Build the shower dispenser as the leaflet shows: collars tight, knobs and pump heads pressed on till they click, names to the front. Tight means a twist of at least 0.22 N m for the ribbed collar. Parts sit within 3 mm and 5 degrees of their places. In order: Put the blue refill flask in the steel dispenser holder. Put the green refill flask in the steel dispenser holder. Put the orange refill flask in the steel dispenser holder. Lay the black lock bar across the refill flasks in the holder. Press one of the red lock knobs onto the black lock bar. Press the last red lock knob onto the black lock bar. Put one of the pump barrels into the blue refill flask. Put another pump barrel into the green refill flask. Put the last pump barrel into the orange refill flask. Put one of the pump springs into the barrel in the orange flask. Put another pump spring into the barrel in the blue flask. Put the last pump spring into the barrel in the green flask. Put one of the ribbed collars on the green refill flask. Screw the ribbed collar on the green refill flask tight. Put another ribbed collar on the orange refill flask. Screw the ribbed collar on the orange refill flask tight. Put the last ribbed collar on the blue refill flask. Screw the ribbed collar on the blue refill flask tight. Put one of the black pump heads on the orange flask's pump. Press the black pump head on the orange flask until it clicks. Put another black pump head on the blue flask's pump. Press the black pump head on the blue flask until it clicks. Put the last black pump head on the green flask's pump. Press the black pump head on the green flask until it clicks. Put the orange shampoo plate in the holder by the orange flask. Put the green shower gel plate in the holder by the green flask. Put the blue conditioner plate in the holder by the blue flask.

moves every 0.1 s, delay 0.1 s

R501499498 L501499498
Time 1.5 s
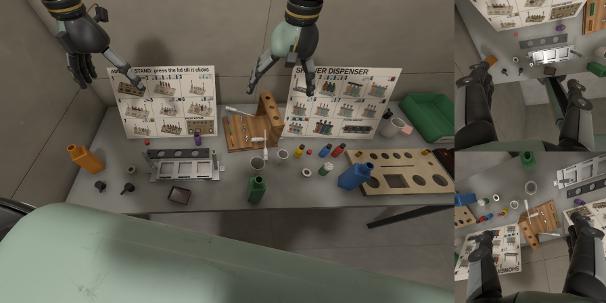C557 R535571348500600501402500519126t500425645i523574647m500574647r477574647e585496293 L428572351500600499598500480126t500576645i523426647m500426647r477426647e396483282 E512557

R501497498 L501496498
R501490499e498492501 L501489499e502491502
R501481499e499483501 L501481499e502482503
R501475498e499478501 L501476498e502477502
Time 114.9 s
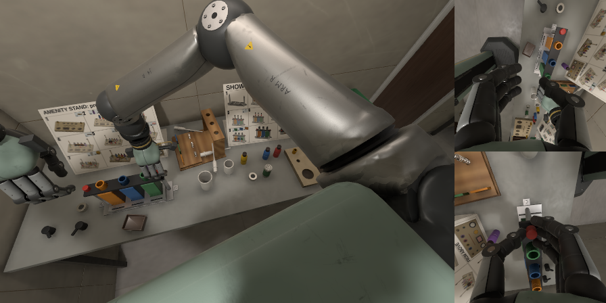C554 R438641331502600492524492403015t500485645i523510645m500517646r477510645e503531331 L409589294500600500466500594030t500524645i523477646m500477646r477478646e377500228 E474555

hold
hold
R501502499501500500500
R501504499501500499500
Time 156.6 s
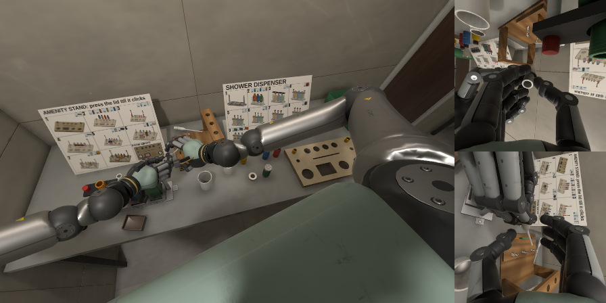C554 R459627342423554534472424559047t500467645i523525646m500531646r477525647e588570339 L447633335533546583407501536013t500513644i523492645m500483648r477491644e366567235 E474555

R514477509492500483500e480442519
R510478515492500481500
R512474518490500477500
R515468520489501472500 L500498499499500500500
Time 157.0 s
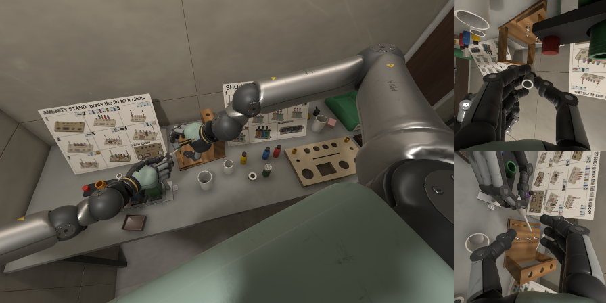C554 R465617347440576525453442566047t500467645i523525646m500531646r477525647e580548346 L447633336533546583407502536013t500513644i523492645m500483648r477491644e366567235 E474555

R516465521488501470500 L498488497494500502500e498480505
R515465519488501471500e450446501 L493477495488500503500
R513469516489501474500e453448496 L489468495482500505500
R511473514491501478500e455453491 L486463494479499506500
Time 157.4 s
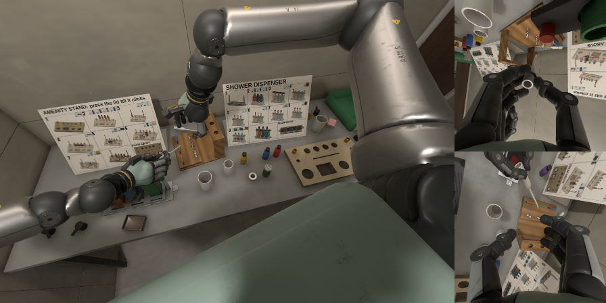C554 R472604355477597510437477574047t500467645i523525646m500531646r477525647e562526346 L445625334531559574407504536013t500513644i523492645m500483648r477491644e365553237 E474555

R509478512492501482500e459463489 L485460494476499507500
R507483509494500486500e466471489 L483455494472499508500
R506488506496500491500e473478490 L480450493469498509500t500492497m500516494r500501500
R504492503498500495500e483485492 L480452492468498510500
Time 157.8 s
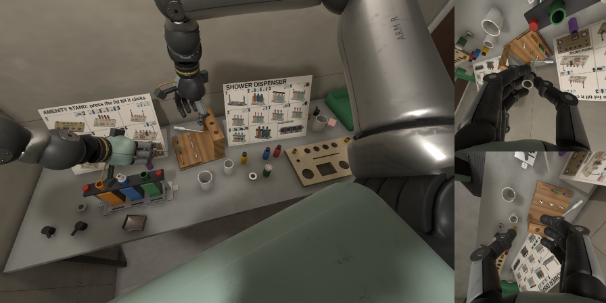C554 R475597358497600501434498575047t500467645i523525646m500531646r477525647e549512342 L436608331523586546406507534013t500513644i523492645m500483648r477492644e371526245 E474555

R503496501499500497500e489492495 L482461491468498510500
L483476492468498510500
L486493494473498508500e542472539
L492507497483499505500e531483527
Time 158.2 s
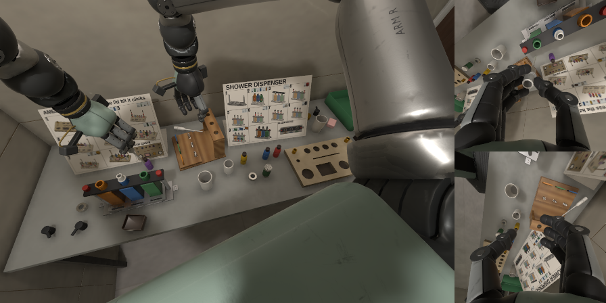C554 R475596359500600500434500575047t500467645i523525646m500531646r477525647e546510340 L428598327510599505404508528013t500514644i523492645m500483648r477492644e386510259 E474555

L497512498492499503500
L499509497
L499504497499500501500
hold
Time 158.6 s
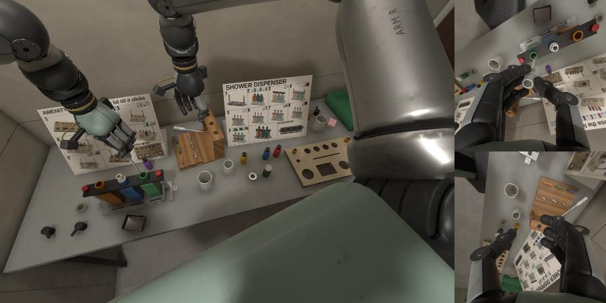C554 R476596359500600500434500575047t500467645i523525646m500531646r477525647e546509340 L427602326507600498404507527013t500514644i523492645m500483648r477492644e390509263 E474555

Lt500493498
hold
hold
L500500499500500498500t500491497
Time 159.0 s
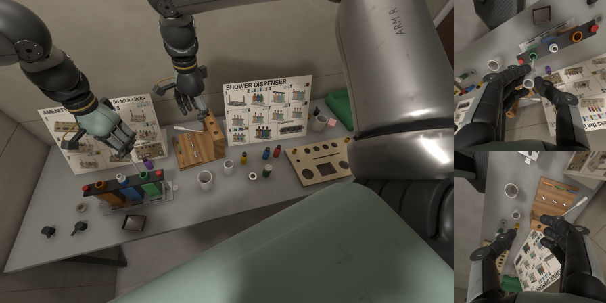C554 R475596359500600500434500575047t500467645i523525646m500531646r477525647e546510340 L427602326507600497404507527013t500515645i523492645m500484647r477492644e390509263 E474555

L499500499500500496500t500491497
L498500499500500495500m500514494r500499500
L499501499500500495500t500492497m500514495
L500506499m500513495
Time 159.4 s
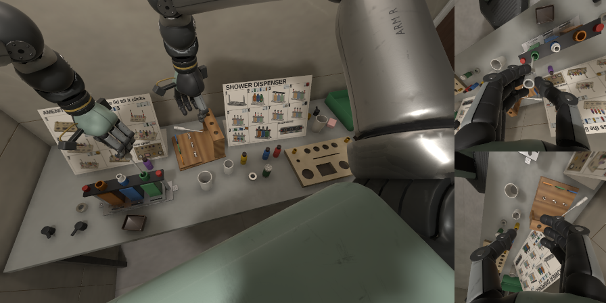C554 R476596359500600500434500575047t500467645i523525646m500531646r477525647e546510340 L426603326513599497405513527013t500515645i523492645m500484647r477492644e387511262 E474555

L501512499i500499500
R501499499 L501520499
L501526499
L500531499
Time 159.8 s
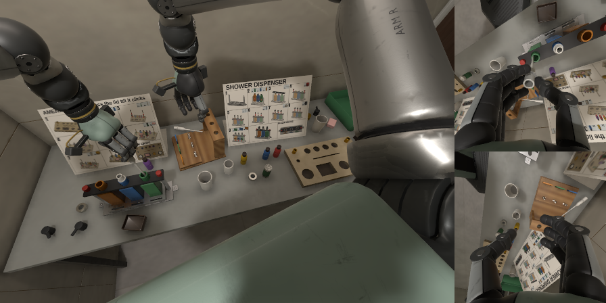C554 R475596359500600500434500575047t500467645i523525646m500531646r477525647e546510340 L426611326514599497405514527013t500515645i523491645m500484647r477491644e386516263 E474555

L500532499e499516508
L500529499501500500500e500515508
L501523499e500513506
L501516499
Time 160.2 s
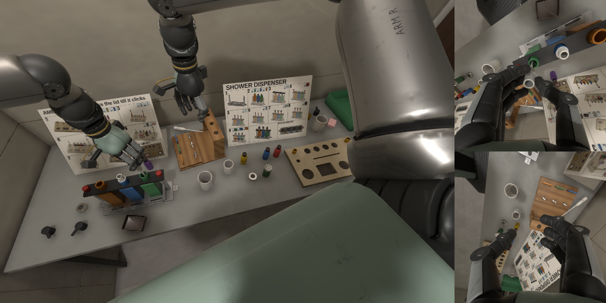C554 R475596359500600500434500575047t500467645i523525646m500531646r477525647e546510340 L426624326514599497405514527013t500515645i523491645m500484647r477491644e386522266 E474555

L501509499
L500504499
hold
hold
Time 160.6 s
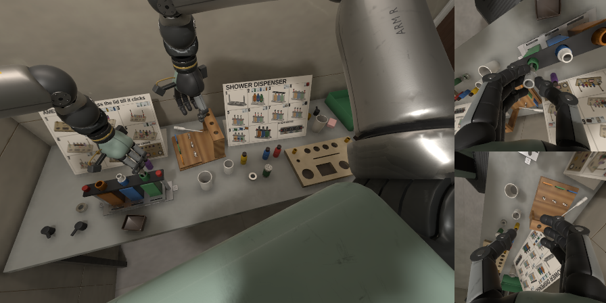C554 R475596359500600500434500575047t500467645i523525646m500531646r477525647e546509340 L426627327514599498405514527013t500515645i523491645m500484647r477491644e385524267 E474555

hold
L502503498500500503500
L502506498500500506500
L502509498500500505500
L501510499
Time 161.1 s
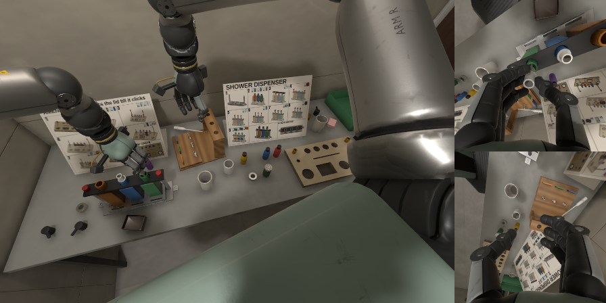C554 R475596359500600500434500575047t500467645i523525646m500531646r477525647e546509340 L427629326509600498404509527013t500515645i523491645m500484647r477491644e387524269 E474555

L501512499
L500513499
L500513498
L501511499
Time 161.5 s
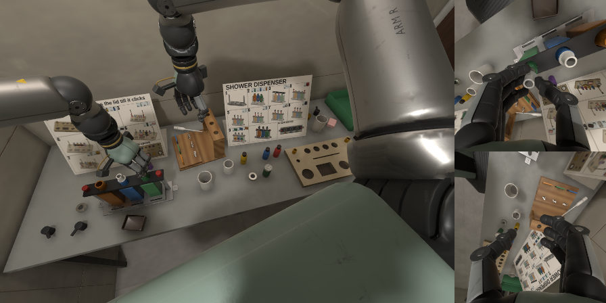C554 R475596359500600500434500575047t500467645i523525646m500531646r477525647e546509340 L426634326508600497404508527013t500515645i523491645m500484647r477491644e388528270 E474555

L501508499
L501506499
L500503499
hold
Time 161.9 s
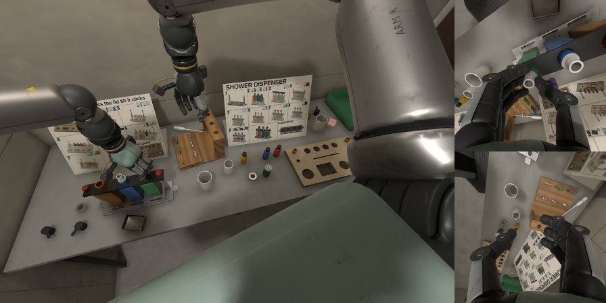C554 R475596359500600500434500575047t500467645i523525646m500531646r477525647e546509340 L427638326508600498404508527013t500515645i523491645m500484647r477491644e388530271 E474555

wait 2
Lt500496499m500507498
Lt500499500m500501500
Lt500501500i500499500m500499500r500499500
hold
Lt500501499i500498500m500500499r500498500
Lt500502499i500498500m500499499r500498500
Lt500506499i500494500m500496499r500494500
Lt500509500i500490501m500493500r500490501
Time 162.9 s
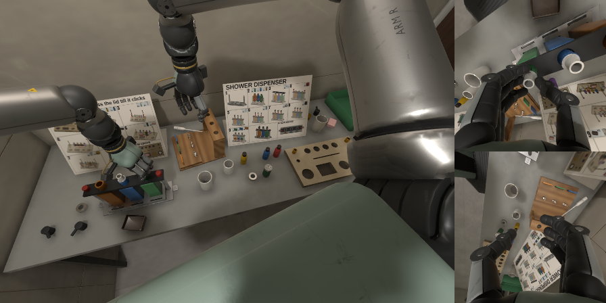C554 R475596359500600500434500575047t500467645i523525646m500531646r477525647e546509340 L426638326508600498404508527018t500517645i523489645m500481647r477489644e388530271 E474555

Lt500507500i500490502m500495500r500490502
Lt500504500m500499500
Li500496501r500496501
hold
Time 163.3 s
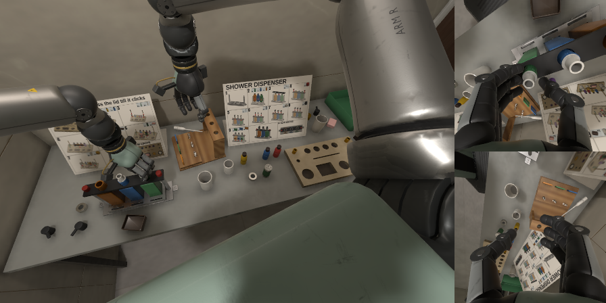C554 R475596359500600500434500575047t500467645i523525646m500531646r477525647e546509340 L426638326508600498404508527030t500524645i523479646m500477647r477479646e387530271 E474555

hold
hold
L501489499
L499479499
L490471499501500502500
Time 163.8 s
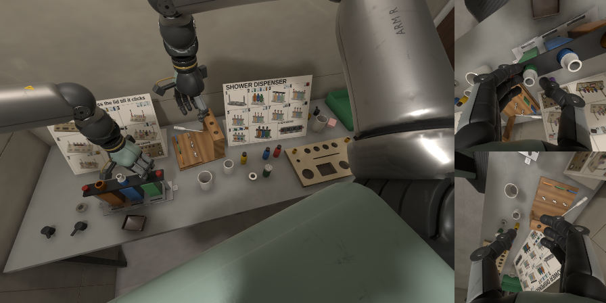C555 R475596359500600500434500575047t500467645i523525646m500531646r477525647e546509340 L426635326508600498404508527030t500524645i523478647m500477647r477478646e388529271 E474555

L480469499501500503500e498479490
L471474500501500504500e498481490
L468482501501500504500
L473488500501500503500
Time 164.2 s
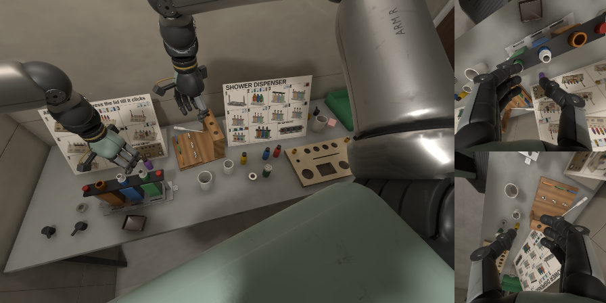C554 R475596359500600500434500575047t500467645i523525646m500531646r477525647e546510340 L415623327503600500404503527030t500524645i523478647m500477647r477478646e385520265 E474555

L480491500501500503500
L490495499
hold
hold
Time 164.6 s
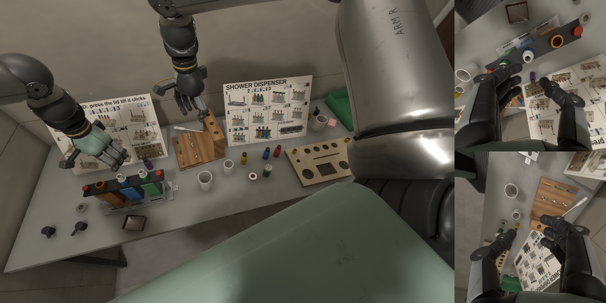C554 R475596359500600500434500575047t500467645i523525646m500531646r477525647e546510340 L409621327500600500404500527030t500524645i523478647m500477647r477478646e384518263 E474555

hold
B500500501
B501502509
B502506523
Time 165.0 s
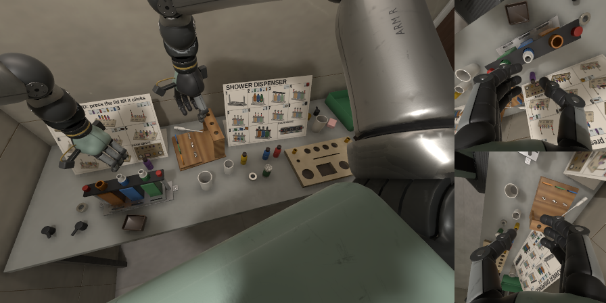C555 R475596359500600500434500575047t500467645i523525646m500531646r477525647e546510340 L409621327500600500404500527030t500524645i523478647m500477647r477478646e384518263 E474555

B504510539
B505513552
B506516562
L498500498 B506518566
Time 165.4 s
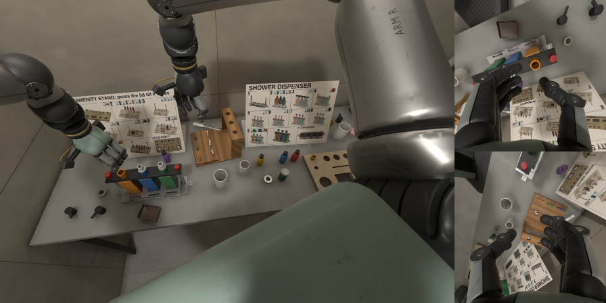C555 R475596359500600500434500575047t500467645i523525646m500531646r477525647e546510340 L409621327500600500404500527030t500524645i523478647m500477647r477478646e384518262 E474555

B506518568
B506517565
B505515559
B504512548
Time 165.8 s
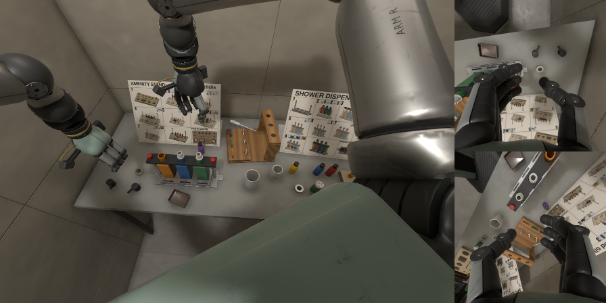C554 R476596359500600500434500575047t500467645i523525646m500531646r477525647e547509340 L409621327500600500404500527030t500524645i523478647m500477647r477478646e385518263 E474555

B503508534
B502504517
hold
hold
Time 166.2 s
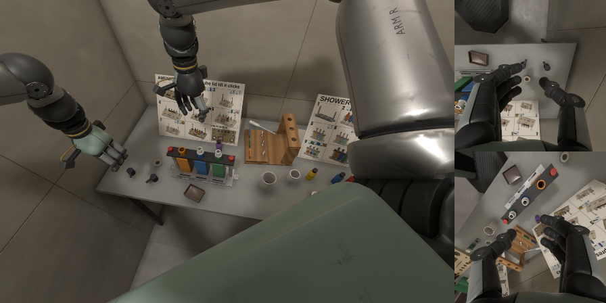C554 R476596359500600500434500575047t500467645i523525646m500531646r477525647e547509341 L410621327500600501404500527030t500524645i523478647m500477647r477478646e385518263 E474555

hold
hold
hold
R507504506501493501500t500502500m500499500r500499500e505498499
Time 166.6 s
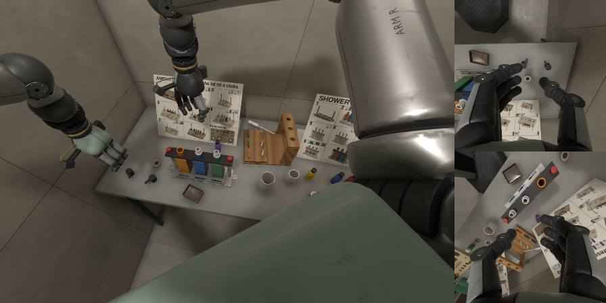C554 R475596359500600500434500575047t500467645i523525646m500531646r477525647e546510340 L409621327500600500404500527030t500524645i523478647m500477647r477478646e384518263 E474555

R518509515502484502500t500505500m500496500e514495498
R527513524503477504500e523499501
R533516530503472504500t500505500m500496500e529509505
R536519533504469504500t500501500m500499500
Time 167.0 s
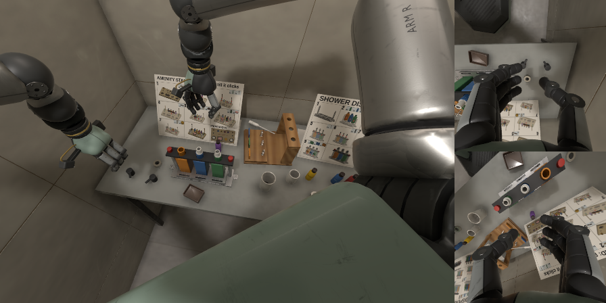C554 R485602369495600503414495550039t500471645i523525646m500528646r477524647e556510341 L409621327500600500404500527030t500524645i523478647m500477647r477478646e384518263 E474555

R535520533505467504500t500503499i500498500m500499500r500498500
R534518533507467503500t500501500i500499500r500501500e531521505
R534518533507468503500i500500501r500500499e531525505
R535519532507468502500t500504500i500499500m500498500r500498500e529526503
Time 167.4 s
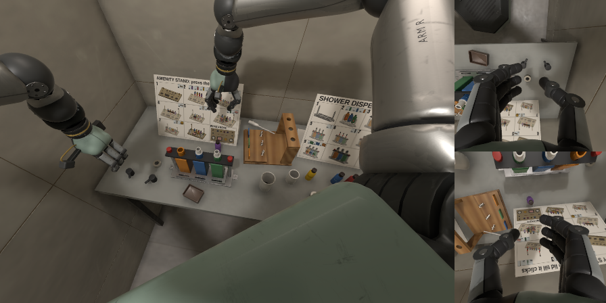C554 R500610384488599508401488503037t500473645i523524647m500527646r477524646e571518342 L409621327500600500404500527030t500524645i523478647m500477647r477478646e384519263 E474555

R535519533508467502500t500508498i500496499m500496499r500496499e526527502
R535519533509467502500t500501500i500500499m500500501r500501500e524524500
R535519534510467501500i500501500m500499500e520521499
R534519534511467501500t500497501m500500501r500503501e516520499
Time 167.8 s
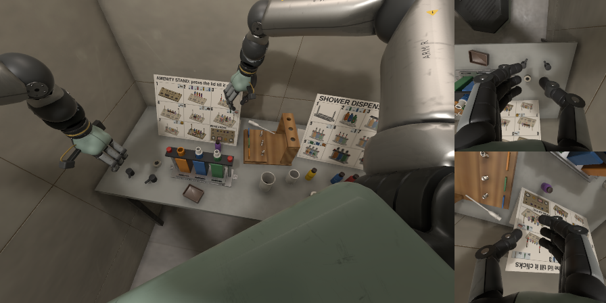C555 R515619400481597512412488454032t500476644i523523646m500526647r477523646e582528342 L409621327500600500404500527030t500524645i523478647m500477647r477478646e384518262 E474555

R533520532511468500500m500499500e512521500
R532523530511471500500e508521501
R528529527510475500500e503519502
R518539516506484500500e496524505
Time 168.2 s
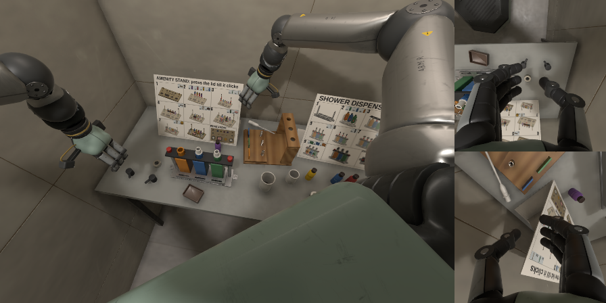C555 R529630414474595517439498420033t500475645i523524646m500525647r477525647e587536342 L409621327500600500404500527030t500524645i523478647m500477647r477478646e384518263 E474555

R507546506503493500500e492532506
R503547502
R505544502
R505532502501500500500
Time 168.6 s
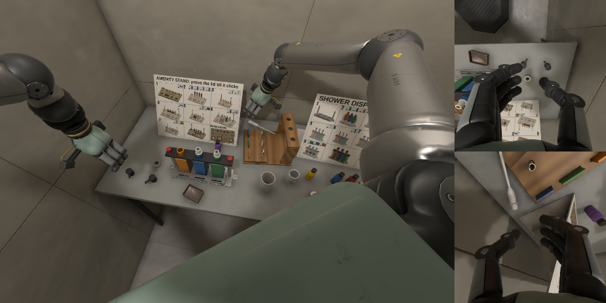C555 R532651417473595517445499417033t500475645i523524646m500525647r477525647e584548344 L409621327500600500404500527030t500524645i523478647m500477647r477478646e384518262 E474555

R504521501
R502510500
R501504499
R500501498
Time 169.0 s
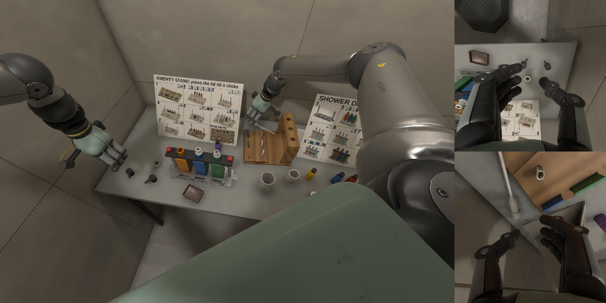C555 R534657418473595518445500417033t500475645i523524646m500525647r477525647e583552344 L409621327500600500404500527030t500524645i523478647m500477647r477478646e384518262 E474555

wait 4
R499498498
hold
hold
R500498499
hold
Rt500490501i500497501m500496501r500496501
Rt500487502i500492498m500492498
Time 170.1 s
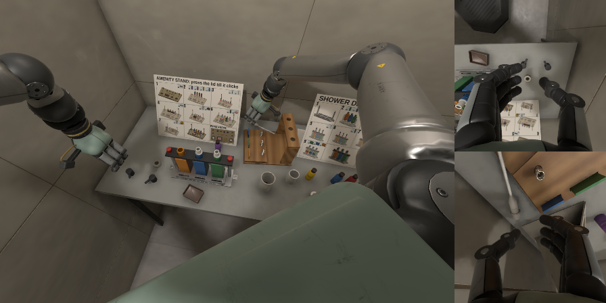C555 R533657418473595518445500417033t500474645i523524646m500525647r477525647e583552344 L409621327500600500404500527030t500524645i523478647m500477647r477478646e384518263 E474555

Rt500488501m500492498r500495500
Rt500489500i500492498m500492498r500494499
Rt500491499i500492497m500494498r500494499
Rt500491499i500493497m500494498r500494499
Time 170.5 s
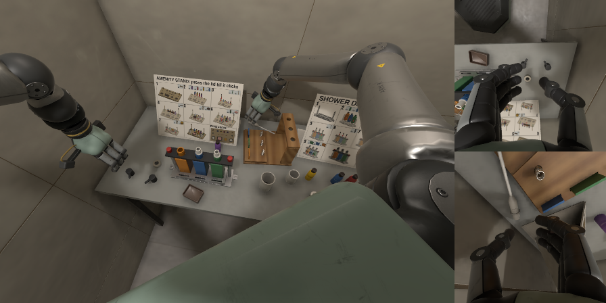C555 R533657418473595518445500417037t500461646i523515645m500516645r477519647e583552344 L409621327500600500404500527030t500524645i523478647m500477647r477478646e384518263 E474555

Rt500493499i500493497m500494498r500495499
Ri500493497m500495499r500495499
Ri500493497m500495499r500495499
Ri500493496m500495499r500495499
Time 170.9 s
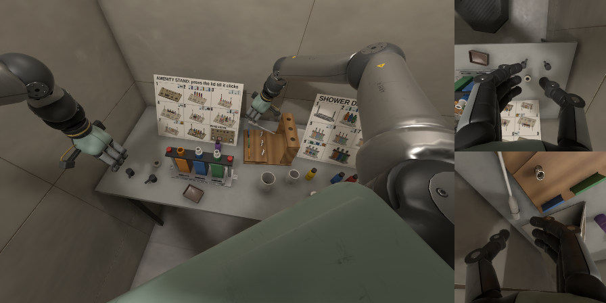C555 R533657418473595518445500417038t500454645i523506641m500509643r477513646e583552344 L409621327500600500404500527030t500524645i523478647m500477647r477478646e384518263 E474555

Ri500493496m500495499r500495499
Ri500493496m500495499r500495499
Ri500493496m500495499r500495499
Ri500494496m500495498
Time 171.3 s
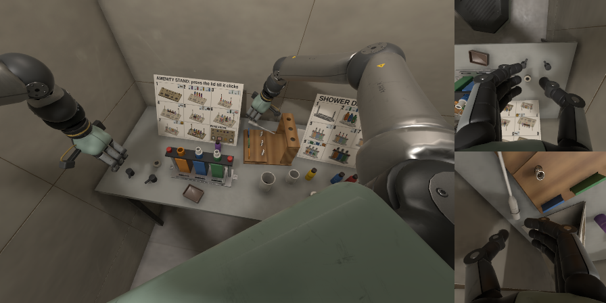C555 R533657418473595518445500417033t500453645i523498636m500503642r477507645e583552344 L409621327500600500404500527030t500524645i523478647m500477647r477478646e384518263 E474555

Ri500494496
Ri500494495m500498499
Ri500494495
Ri500494495
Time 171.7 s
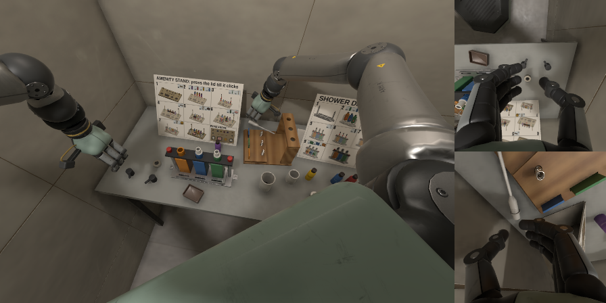C555 R533657418473595518445500417029t500453645i523491631m500499640r477504644e583552344 L409621327500600500404500527030t500524645i523478647m500477647r477478646e384518263 E474555

Ri500494495
Ri500495495
Ri500495495
Ri500495495
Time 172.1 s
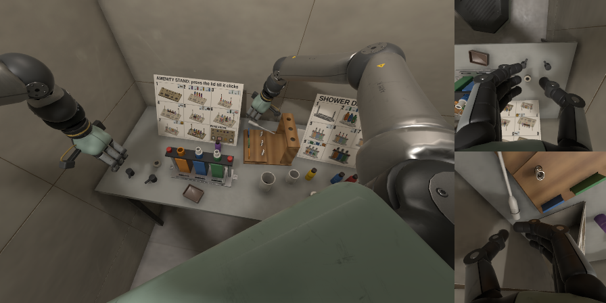C555 R533657418473595518445500417029t500453645i523484625m500499640r477504644e583552344 L409621327500600500404500527030t500524645i523478647m500477647r477478646e384518263 E474555

Ri500495495
R500499498i500496495
R502506500
R504516502501500501500i500499497
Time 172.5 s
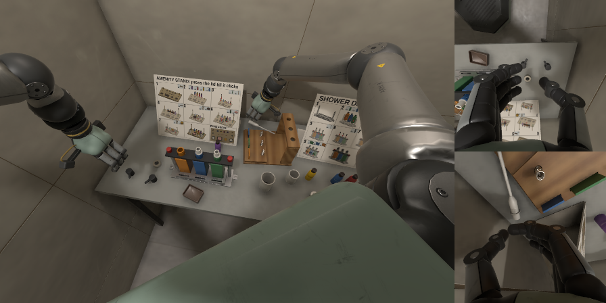C555 R534658418473595518445500417029t500453645i523479619m500499640r477504644e582553344 L409621327500600500404500527030t500524645i523478647m500477647r477478646e384518263 E474555

R506525504i500499497
R507531504501500501500
R504530503i500499497
R501525502
